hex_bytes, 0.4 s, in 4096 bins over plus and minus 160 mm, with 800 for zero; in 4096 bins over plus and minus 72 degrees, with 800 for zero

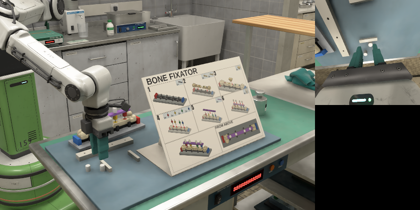R -174 530 924, 0 100 0, 61 0 -79, 31. Base. Camera 599, 0 38 93, 100 0 0

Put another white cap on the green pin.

7AA85C8287FB7F882EAAC800800800
